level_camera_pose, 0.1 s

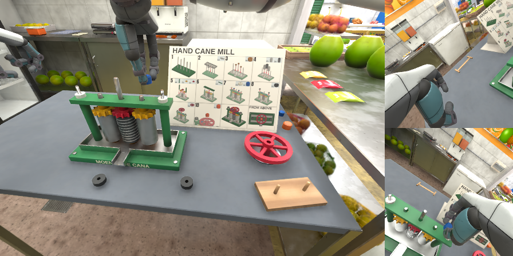R -116 138 414, 1 100 -1, 11 1 99, 11, tips 22 43 152, 35 73 155, 8 75 154. L -538 182 539, 0 100 0, -38 0 -92, 17, tips 25 -32 134, 25 -84 136, 9 -54 93. Base. Head 7 36. Camera 396, 0 59 81, 100 0 0
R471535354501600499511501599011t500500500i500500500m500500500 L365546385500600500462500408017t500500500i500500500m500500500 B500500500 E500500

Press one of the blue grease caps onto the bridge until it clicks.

R465540356500600500511500599000t504535485i495481492m500483491 L366545385500600500462500408017i500499500m500500499 E501500
